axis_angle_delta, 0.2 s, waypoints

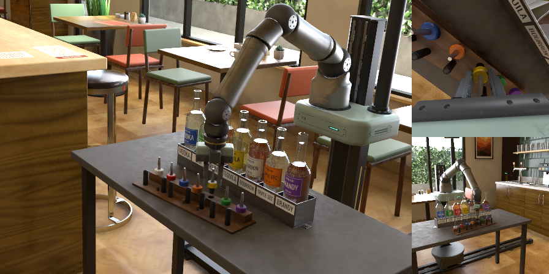R 640 70 85, 0 0 -100, -79 61 0, 29. Base. Camera 1641 1233 749, -60 -73 -32, -78 62 6

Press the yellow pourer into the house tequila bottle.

position: -3.4 -1.1 9.0; rotation: 0.00 1.00 -0.08 0.2; gripper: 1.9
base: 0.0 -0.1 0.0
